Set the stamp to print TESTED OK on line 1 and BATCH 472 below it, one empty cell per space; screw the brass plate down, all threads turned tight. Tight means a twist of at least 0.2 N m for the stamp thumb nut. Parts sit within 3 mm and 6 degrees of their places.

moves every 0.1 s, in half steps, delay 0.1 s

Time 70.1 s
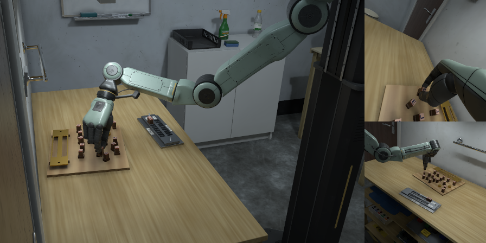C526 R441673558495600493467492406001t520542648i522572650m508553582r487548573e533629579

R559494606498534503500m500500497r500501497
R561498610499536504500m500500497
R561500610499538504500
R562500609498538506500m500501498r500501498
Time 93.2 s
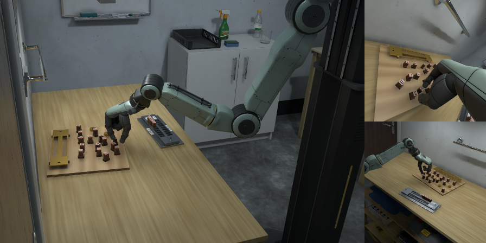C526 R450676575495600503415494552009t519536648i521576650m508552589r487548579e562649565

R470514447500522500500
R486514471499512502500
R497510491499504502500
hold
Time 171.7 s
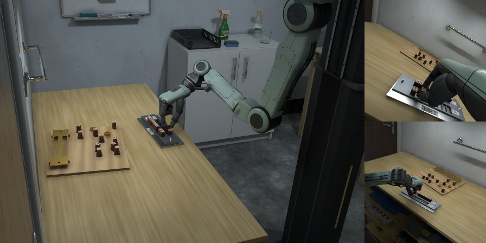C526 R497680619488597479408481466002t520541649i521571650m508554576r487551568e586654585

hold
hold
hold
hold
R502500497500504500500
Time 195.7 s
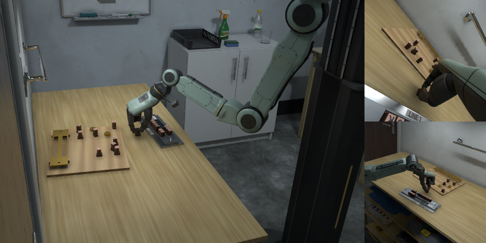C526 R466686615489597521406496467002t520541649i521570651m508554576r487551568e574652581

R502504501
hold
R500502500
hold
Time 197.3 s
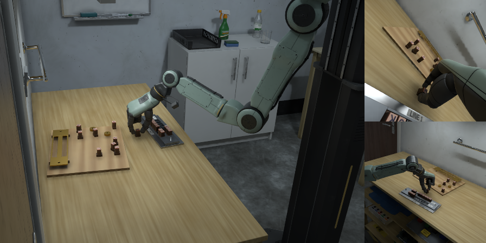C526 R466687615489597521406496467010t520535649i521576650m508554577r487551569e574652581

R500492500497500501500t500501500r500499506
R502478501492500502500m500501504r500500504
R499464504484496502500m500500503
R499452509476492501500
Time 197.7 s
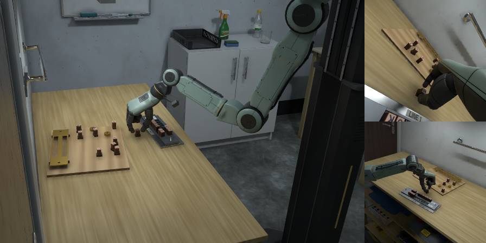C526 R466685615488598518406495467011t520535649i521577650m508553586r487548578e574652582

R498466513473490501500
R499506512476490501500m500500502
R501526506481494499500
R500516500
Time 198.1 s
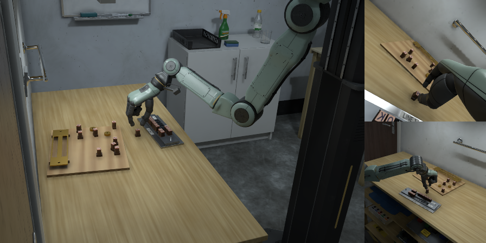C526 R466680616487599499408488462010t520536649i521577650m508553588r487548579e569649588

R500506500
hold
hold
hold
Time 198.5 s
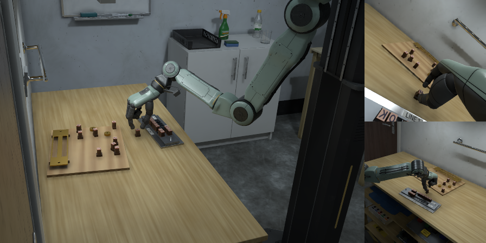C526 R466682616487599495408486462010t520536649i521577650m508553589r487548579e569649589

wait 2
R500510500500508500500
R500520500500516500500
R500518500500512500500
R500510500
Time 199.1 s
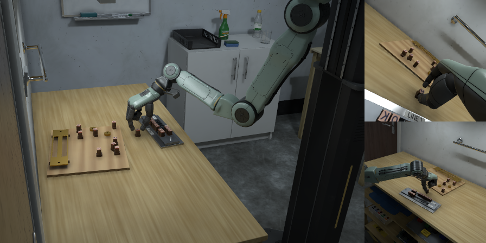C526 R466684616487599496406487468010t520536649i521577650m508553589r487548579e571650588

R502506501500502500500
hold
R500500500
hold
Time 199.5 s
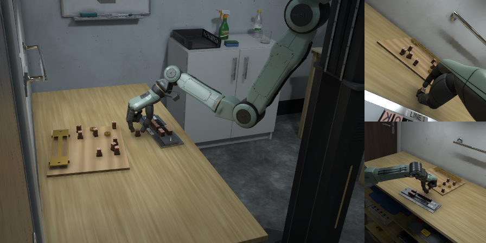C526 R466686616487599496406486470010t520536649i521577650m508553589r487548579e571650587

Rt500503500
Rt500506500i500497501
hold
Rt499505500i500495500
Rt500505500i501493500
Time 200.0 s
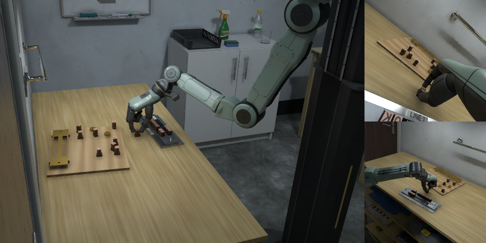C526 R466686616487599496406487470004t520541649i521575651m508553589r487548579e571650587

Rt500505500i501493500
Rt500503499i500496499
Rt501507497i501492497m500499496r500501497
R500498500t501508497r500500496
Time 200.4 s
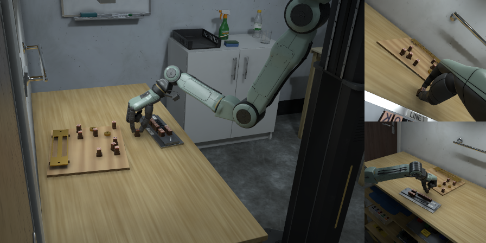C526 R466686616487599496406486470002t519542650i521572651m508553589r487548579e571650587

R500482500497498501500t501511497i502490497
R503462502m500500496r500500497
R518446512493496500500m500500496r500500497
R536440522490496501500
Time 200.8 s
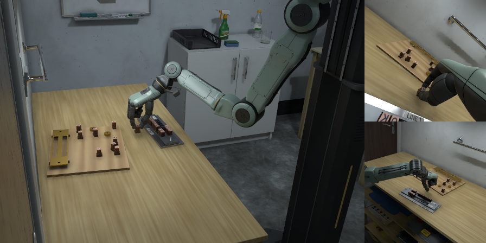C526 R467680617487599494406486469000t520543649i522572651m508552584r487549575e571650588

R560454540490496501500m500500496r500501497
R581476551488496499500
R588500556487496498500m500500496r500501497
R581518551489496498500
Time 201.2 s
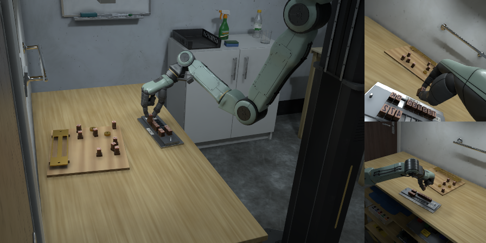C526 R481672625486598486407482468000t520543649i522572651m508552580r487550571e574650592

R556534535491496499500m500501497r500501497
R528544516494496498500
R508534506497498498500
R502516501
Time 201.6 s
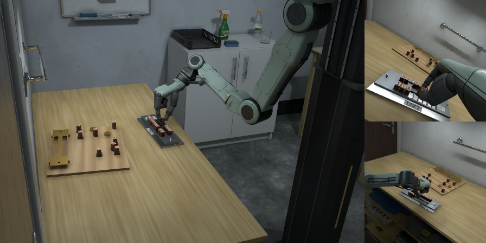C526 R491679632487597480408481466001t520543649i522572651m508553576r487551568e579650595

R502504501
R502500501500500500500
hold
hold
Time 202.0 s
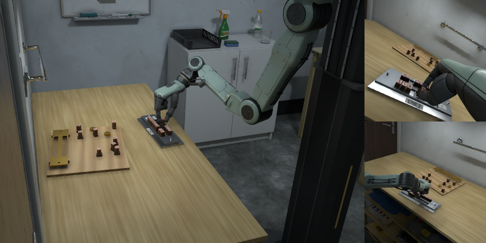C526 R491680632487597480408481466001t520543649i522572651m508553576r487551568e579650595

hold
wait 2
R502500497500504500500
R505502496498508499500
R504506498
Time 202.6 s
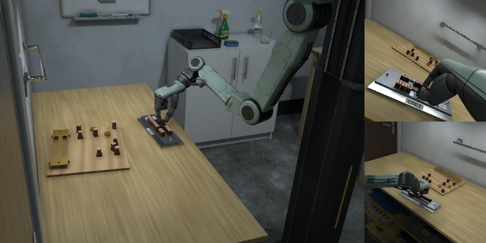C526 R491680631487597480407481468001t520543649i522572651m508553576r487551568e580651594

R503508499500502500500
R502506501
R502502501t502510497m500501499r500501499
R500502500504500493500
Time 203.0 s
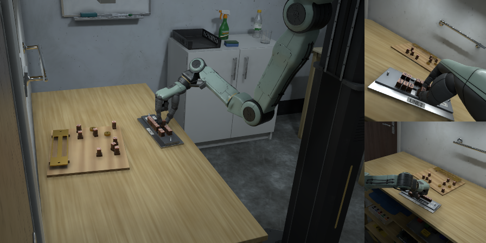C526 R492682632487597480407481470001t520543649i522572651m508553576r487551568e581651593

R497502498506500487500
R495502497507498486500
R494502498506500487500
R494500501503500492500
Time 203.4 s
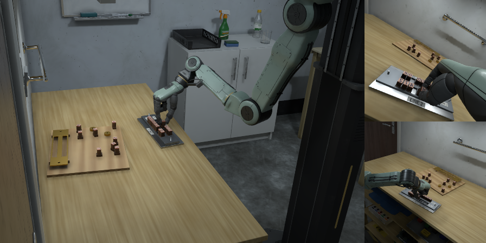C526 R491682631495599484406490469001t520543649i522572651m508554575r487552567e578651594

R497500505502500497500
R500502500508500503500
R502502494514500507500
R504504491516500508500
